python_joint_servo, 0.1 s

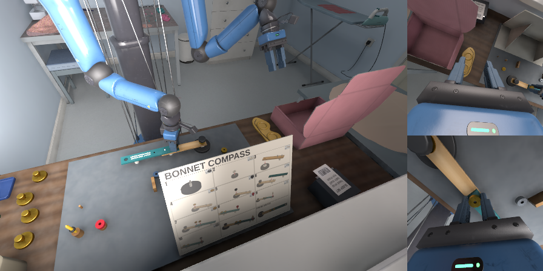R joints -31 1 93 0 -94 161, 390 -30 64, 0 1 -100, 76 -64 -1, 27. L joints 40 4 135 25 -107 154, 444 408 346, 61 0 -79, 0 -100 0, 45. Torso joints 752. Base. Camera 855 -206 689, -54 38 -75, 53 85 4
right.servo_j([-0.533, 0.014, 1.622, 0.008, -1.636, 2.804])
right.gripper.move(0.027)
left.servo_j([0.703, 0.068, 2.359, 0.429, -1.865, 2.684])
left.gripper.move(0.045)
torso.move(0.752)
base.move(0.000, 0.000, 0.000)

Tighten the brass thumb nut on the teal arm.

right.servo_j([-0.537, 0.018, 1.617, 0.000, -1.636, 2.874])
right.gripper.move(0.000)
left.servo_j([0.702, 0.068, 2.358, 0.428, -1.864, 2.685])
